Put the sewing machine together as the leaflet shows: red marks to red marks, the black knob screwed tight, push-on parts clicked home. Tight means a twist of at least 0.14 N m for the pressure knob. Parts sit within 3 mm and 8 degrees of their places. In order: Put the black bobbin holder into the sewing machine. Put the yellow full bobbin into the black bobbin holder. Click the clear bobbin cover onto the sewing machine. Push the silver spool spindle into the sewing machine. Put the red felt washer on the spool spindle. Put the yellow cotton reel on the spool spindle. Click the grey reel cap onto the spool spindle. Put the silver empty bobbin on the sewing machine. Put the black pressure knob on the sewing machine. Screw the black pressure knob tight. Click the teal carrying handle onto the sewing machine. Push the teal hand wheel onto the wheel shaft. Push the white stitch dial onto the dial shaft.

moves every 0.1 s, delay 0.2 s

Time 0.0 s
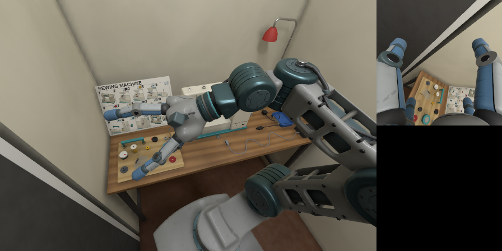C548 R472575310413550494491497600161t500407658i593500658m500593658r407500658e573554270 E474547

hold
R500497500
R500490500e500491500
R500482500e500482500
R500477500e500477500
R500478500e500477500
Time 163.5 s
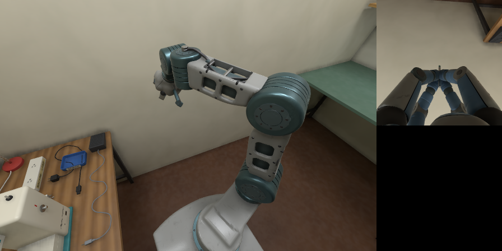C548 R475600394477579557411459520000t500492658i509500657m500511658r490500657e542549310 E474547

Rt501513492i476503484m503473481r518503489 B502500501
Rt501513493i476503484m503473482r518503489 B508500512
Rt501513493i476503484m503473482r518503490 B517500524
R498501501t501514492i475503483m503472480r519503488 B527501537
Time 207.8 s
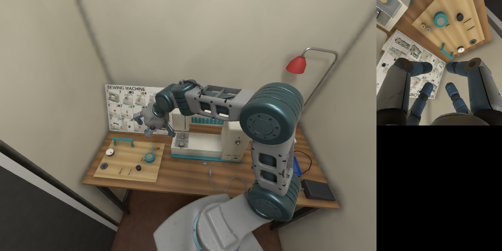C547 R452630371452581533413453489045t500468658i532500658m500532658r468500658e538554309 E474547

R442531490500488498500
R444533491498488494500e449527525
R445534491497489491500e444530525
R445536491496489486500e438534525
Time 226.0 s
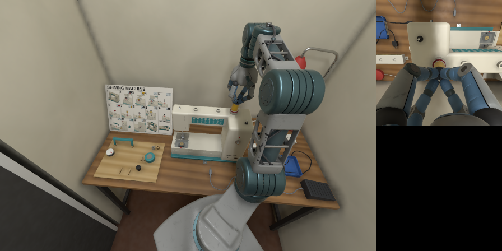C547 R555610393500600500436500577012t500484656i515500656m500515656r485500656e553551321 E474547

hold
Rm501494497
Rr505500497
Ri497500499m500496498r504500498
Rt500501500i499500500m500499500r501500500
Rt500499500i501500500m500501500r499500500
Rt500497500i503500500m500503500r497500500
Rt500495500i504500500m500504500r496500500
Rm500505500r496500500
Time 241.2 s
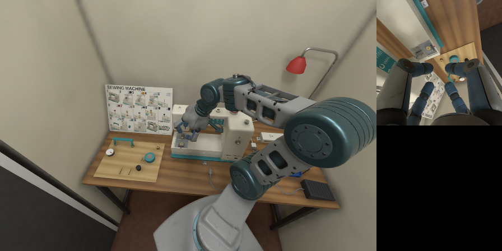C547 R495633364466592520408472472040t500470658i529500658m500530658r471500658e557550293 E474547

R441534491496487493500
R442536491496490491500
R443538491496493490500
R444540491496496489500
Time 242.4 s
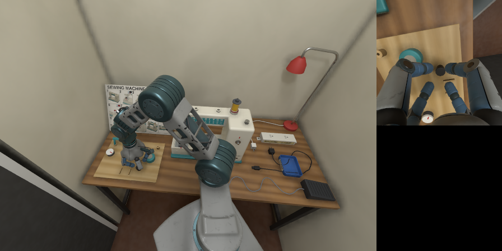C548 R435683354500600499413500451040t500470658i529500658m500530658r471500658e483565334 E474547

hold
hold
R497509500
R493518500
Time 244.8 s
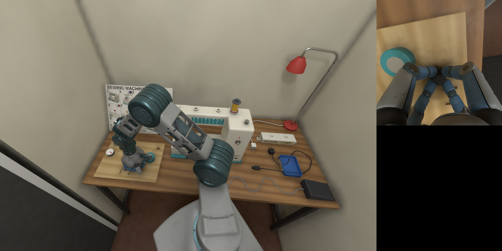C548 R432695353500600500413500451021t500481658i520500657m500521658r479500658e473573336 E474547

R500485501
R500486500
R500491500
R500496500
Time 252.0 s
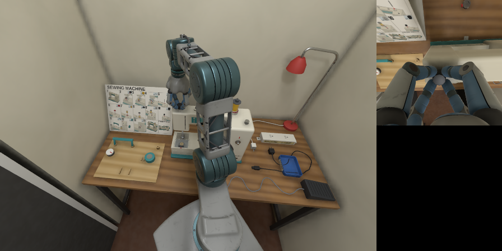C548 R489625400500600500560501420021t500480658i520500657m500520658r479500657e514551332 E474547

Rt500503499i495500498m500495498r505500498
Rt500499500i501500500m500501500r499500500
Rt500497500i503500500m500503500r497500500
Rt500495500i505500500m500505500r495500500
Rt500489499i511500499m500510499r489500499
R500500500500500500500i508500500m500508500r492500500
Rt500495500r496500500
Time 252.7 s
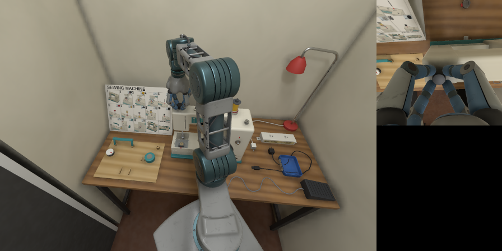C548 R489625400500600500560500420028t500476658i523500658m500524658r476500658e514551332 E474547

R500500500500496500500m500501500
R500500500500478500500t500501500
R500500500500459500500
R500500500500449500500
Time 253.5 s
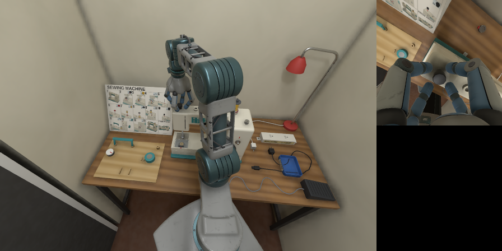C548 R489625400500600500599500487043t500469658i531500658m500531658r469500658e517551334 E474547

R500500500500446500500
R500500500500446500500
R500500500500447500500
R500500500500447500500
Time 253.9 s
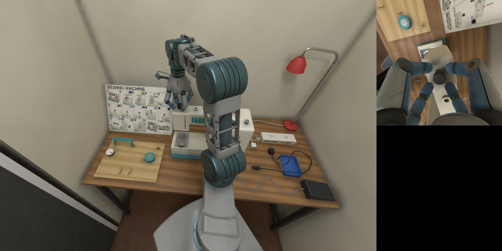C548 R489625400500600500579500561043t500469658i531500658m500531658r469500658e519552335 E474547

R500500500500447500500
R501500500500447500500
R500500500500446500500
R500500500500446500500e506503504
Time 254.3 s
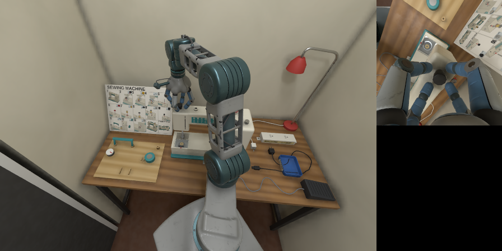C548 R489624400500600500522500597043t500469658i531500658m500531658r469500658e521552335 E474547

R500500500500447500500
R500500500500447500500
R499500500500447500500
R500500500500447499500
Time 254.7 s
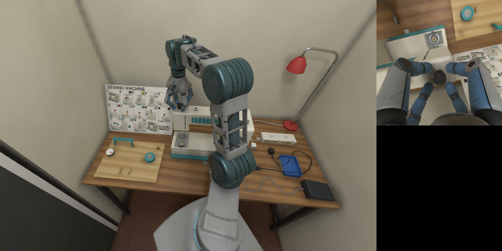C548 R489624400500600500447500585043t500469658i531500658m500531658r469500658e523553336 E474547

R500500500500446500500
R500500500500446500500
R500500500500447500500
R500499500500447500500
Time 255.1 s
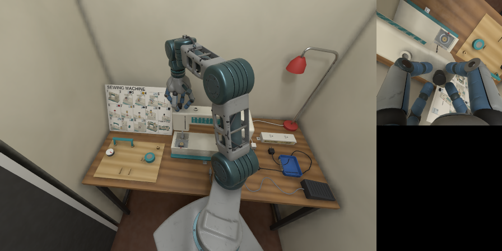C547 R489624400500600500402500522043t500469658i531500658m500531658r469500658e524554337 E474547

R500500500500447500500
R500500500500447500500
R500500500501446500500
R500500500501446500500
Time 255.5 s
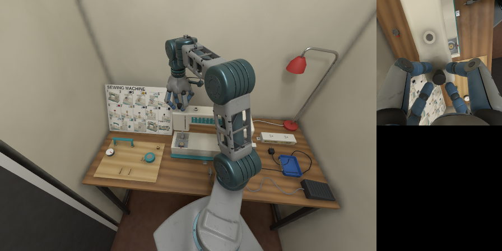C548 R489624400500600500416500446043t500469658i531500658m500531658r469500658e525554337 E474547

R500500499500447500500
R500500500500447500500e504504502
R500500500500450500500
R501500500500468500500
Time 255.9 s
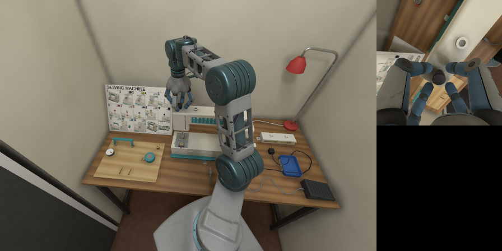C548 R489625400500600500488500401043t500469658i531500658m500531658r469500658e526555338 E474547

hold
R500500500
Rt500501500i499500500m500499500r501500500
Rt500504499i494500498m500494498r506500498
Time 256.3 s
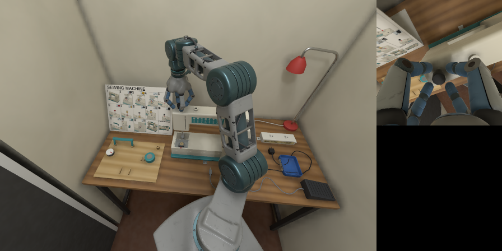C548 R489625400500600500526500404043t500469658i531500658m500531658r469500658e526556338 E474547

R500501500t500501500i499500500m500499500r501500500
Rt500503499i495500498m500495498r505500498
Rt500504501i497500501m500497501r503500501
hold
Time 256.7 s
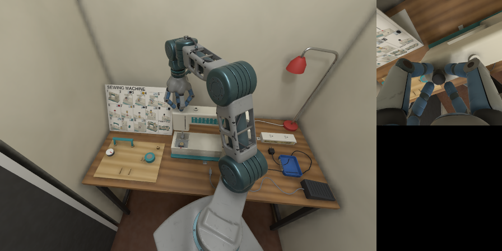C548 R489625400500600500526500403038t500471657i528500657m500528657r472500657e526556338 E474547

Rt500504500i498500501m500497501r503500501
Rt500506499i496500500m500495500r504500500
Rt500506500i495500500m500495500r505500500
Rt500499500i495500500m500495500r505500500
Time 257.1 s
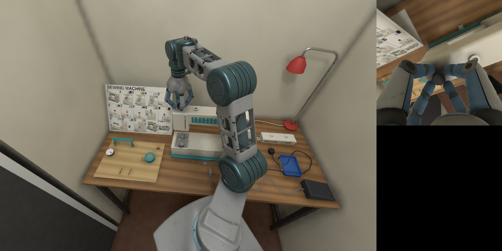C548 R489625400500600500526500403031t500475658i525500657m500525658r475500658e526556338 E474547

Rt500499500i495500500m500499500r500500499
Rt500505498i496500498m500495498r505500498
Rt500511496i489500494m500488494r512500494
Ri487500493m500486493r515500493
Rr514500494
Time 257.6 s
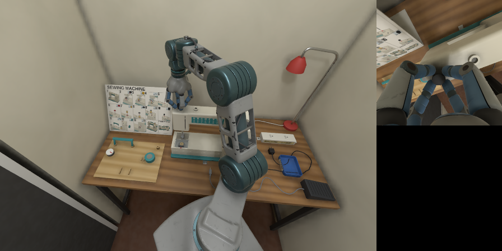C548 R489625400500600500526500403024t500478658i521500658m500521658r478500658e526556338 E474547

Rt500509496i488500494r513500494
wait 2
R500499500500522500500
R500499500500543500500
R500499500500553500500t500510496r514500494
R500499500500554500500t500511495i486500493m500485492r516500492
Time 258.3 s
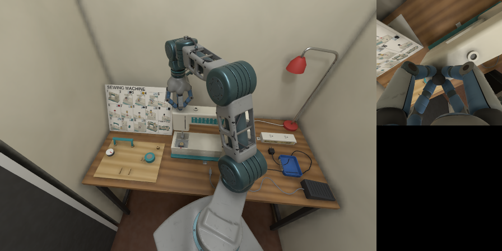C548 R489625400500600500505500400022t500479657i520500657m500520657r479500657e526556338 E474547

R500499500500554500500t500512494i484501492m500483491r518501491
R500499500500553500500t500513494i483501491m500482490
R500499500500553500500i483501491m500482491r518501491e499500500
R500499500500554500500r518501491
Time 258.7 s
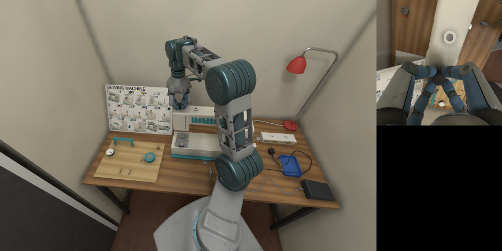C548 R489625400500600500433500426022t500479657i520500657m500520657r479500657e525555337 E474547

R500499500500554500500
R500499500499554500500
R501499500499554500500
R501499500500553500500
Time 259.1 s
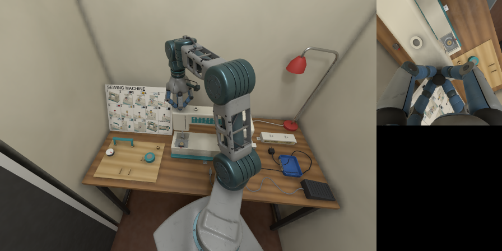C548 R489625400500600500400500495022t500479657i520500657m500520657r479500657e524554337 E474547

R501499500500553500500
R501499500500554500500i484501492r518501491e499499500
R501499499500554500500i484501492r518501491
R501499499500554500500i484501492r518501491
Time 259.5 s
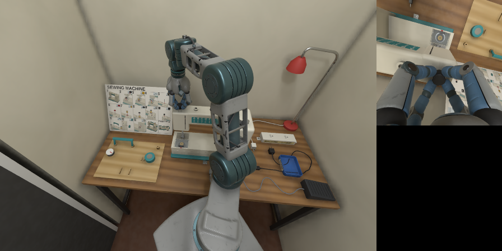C548 R489625400500600500426500567022t500479657i520500657m500520657r479500657e523553336 E474547

R501499499499554500500i483501492r518501491
R501499499499553500500i484502492r518502491
R501499499500553500500i483502492r518502491
R501499499500554500500i483502492r518502491
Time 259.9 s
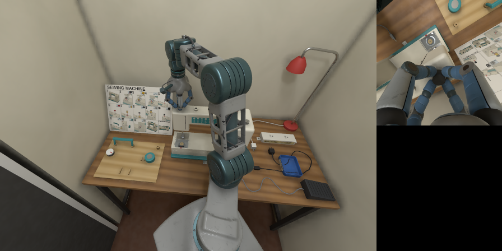C548 R489625400500600500496500600022t500479657i520500657m500520657r479500657e522553336 E474547

R501499499500554500500i483502492r518502491e498499498
R501499499500553500500i483502491m501482490r518502490
R501499499500553500500i483502491m501482490r518502490
R500499499500554500500i483502491m501482491r518502491
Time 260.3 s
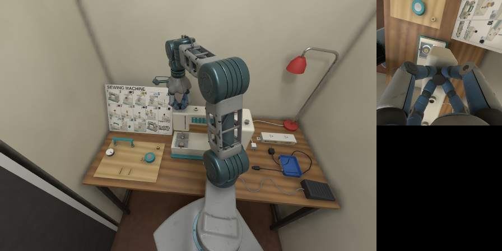C548 R489625400500600500568500574022t500479657i520500657m500520657r479500657e520552335 E474547

R500499499500554500500i483502491m501482491r518502491
R500499499500553500500i484502491m501482491r518502491
R500499499500553500500i484502491m501482491r518502491
R500498499500554500500i484502492m501482491r518502491e496499498
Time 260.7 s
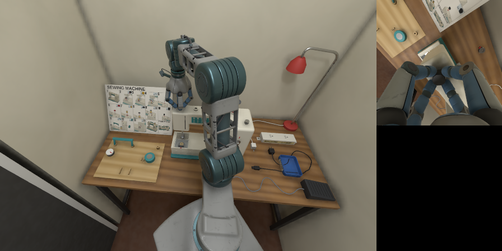C548 R489625400500600500600500494022t500479657i520500657m500520657r479500657e517551334 E474547

R500498499500554500500i484502492m501482491r518502491
R500499499500550500500i484502492m501482491r518502491
R500498499500532500500i484503492m501482491r518503491
Ri484503492m501482491r518503491
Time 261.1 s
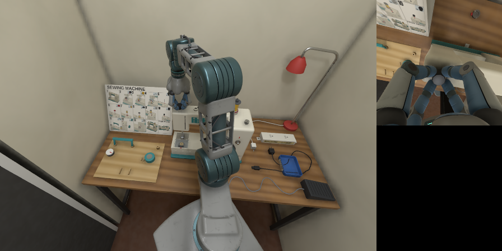C548 R489625400500600500573500432022t500479657i520500657m500520657r479500657e515551333 E474547

Ri484503492m501482491r518503491
Rt500511495i486503493m501484492r515503492
Rt500508496i490502495m501488494r512502494
Rt500503499i496501498m500496498r504501498
Rt500499500i501500500m500501500r499500500
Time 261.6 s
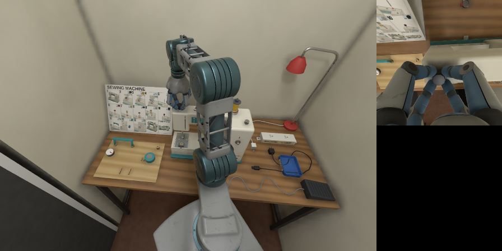C548 R489625400500600500560500420022t500479657i520500657m500520657r479500657e514551332 E474547

Rt500497500i503500500m500503500r497500500
Rt500495500i505500500m500505500r495500500
Rt500491500i509500500m500510500r491500500
Rt500493500m500508500r493500500
Ri505500500
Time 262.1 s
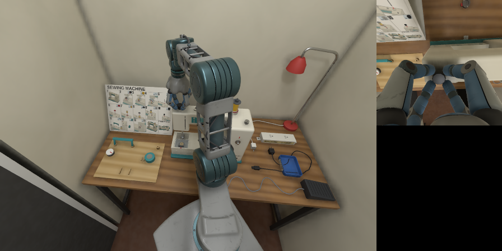C547 R489625400500600500560500420031t500474658i525500657m500524657r475500657e514551333 E474547

hold
hold
R500501500500497500500
R500500500500478500500
R500500500500458500500
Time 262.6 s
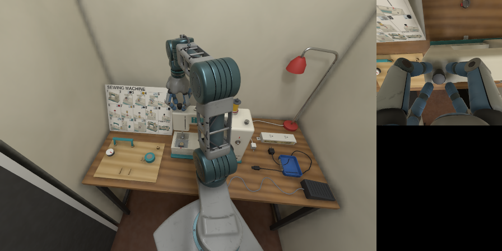C548 R489625400500600500560500420043t500469657i531500657m500531657r469500657e514551332 E474547

R500500500500449500500
R500500500500447500500
R500500500500446500500e509502503
R501500500500446500500
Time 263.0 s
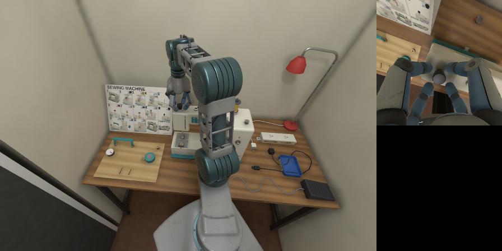C548 R489625400500600500594500467044t500469657i531500657m500531657r469500657e516551333 E474547

R501500500500447500500
R499500500500447500500
R499500500500447500500
R500499500500447500500
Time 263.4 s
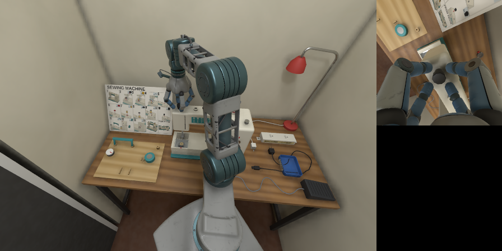C548 R489625400500600500594500535044t500469657i531500657m500531657r469500657e518551334 E474547

R501500500500446500500
R500500500500446500500
R500500500500447500500
R500500500500447500500e507503504
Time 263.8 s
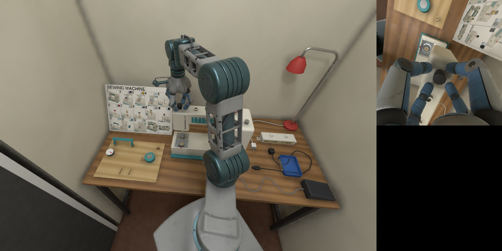C548 R489625400500600500541500591044t500469657i531500657m500531657r469500657e520552335 E474547

R500500500500447500500
R501500500499447500500
R499500500500446500500
R499500500500446500500
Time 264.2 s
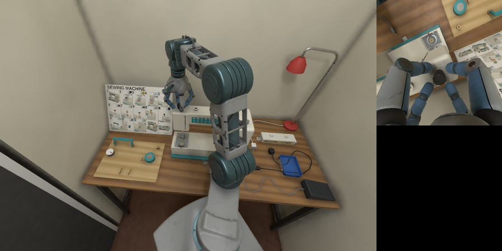C548 R489625400500600500465500594044t500469657i531500657m500531657r469500657e523553336 E474547

R500499500500447500500
R500500500500447500500
R500500500500446500500
R500500500500446500500
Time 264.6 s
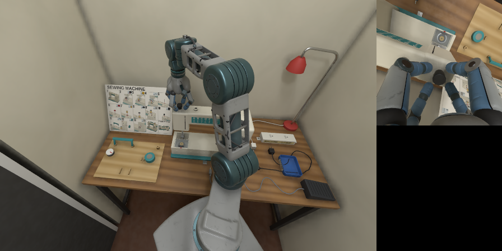C547 R489624400500600500409500541044t500469657i531500657m500531657r469500657e524554337 E474547

R500500500500447500500
R500500500501447500500
R500500500501447500500
R501500500500447500500
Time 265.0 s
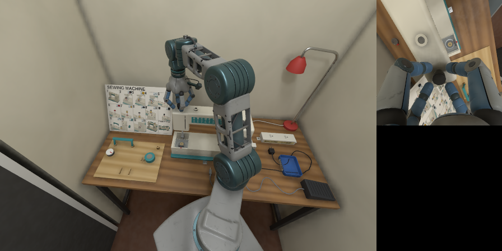C548 R489625400500600499411500455044t500469657i531500657m500531657r469500657e525554337 E474547

R500500500500446500500
R500500500500446500500
R500500499501447500500
R500500500501450500500t500501500i499500500m500499500r501500500
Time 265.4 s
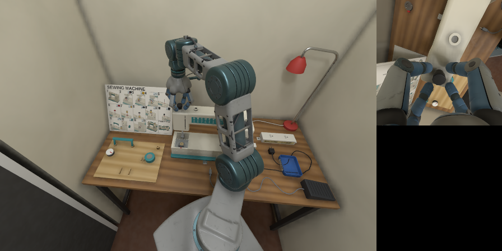C548 R489625400500600500460500408044t500469657i531500657m500531657r469500657e525555338 E474547

R500500500500468500500t500504499i494500498m500494498r506500498
R500501500t500501500i499500500m500499500r501500500
Rt500504499i494500498m500494498r506500498
Rt500499500i502500501m500502501r498500501
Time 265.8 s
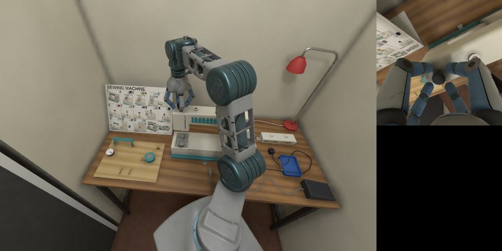C547 R489625400500600500525500403041t500470657i530500657m500529657r471500657e526555338 E474547

Rt500503499i497500499m500496499r503500499
Rt500503500i498500501m500498501r502500501
Rt500503501m500497501
Rt500503501i498500501m500497501r502500501
Rt500504501i496500501m500496501r503500501
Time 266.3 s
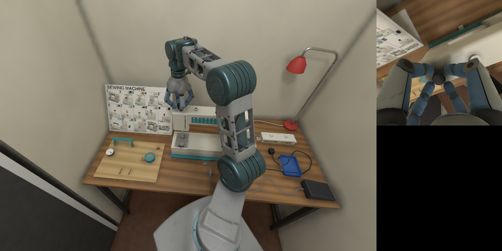C548 R489625400500600500526500403033t500473656i526500656m500526656r474500656e526555338 E474547

Rt500505500i496500500m500495500r504500500
Rt500505500i495500500m500495500r505500500
Rt500500499i495500500m500497500r505500500
Rt500504498i496500498m500495498r504500498
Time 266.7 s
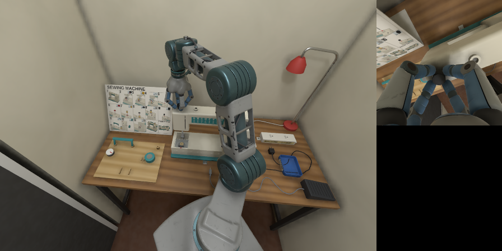C548 R489625400500600500526500403026t500477658i523500658m500522658r477500658e526555338 E474547

Rt500509496i489500495m500488494r510500495
Rt500513494i483500491m500482490r517500491
Rt500513494i482500491m500481490r518500491
Rr517500491
Ri483500491m500482491
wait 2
R500499500500522500500e502502501
R500499500500544500500
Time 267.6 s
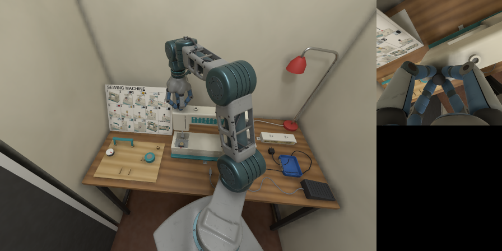C548 R489625400500600500526500403022t500479657i520500657m500520657r480500657e526555338 E474547

R500499500500553500500
R500499500500554500500
R500499500500554500500
R501499500500554500500
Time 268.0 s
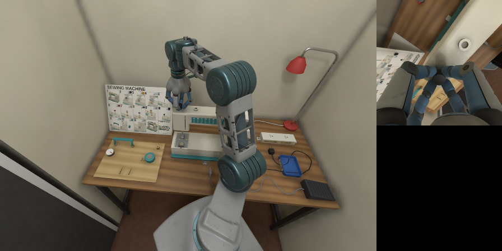C548 R489625400500600500466500406022t500479657i520500657m500520657r479500657e526556338 E474547

R501499500500554500500
R501499500500554500500
R501499500500554500500
R501499500499554500500
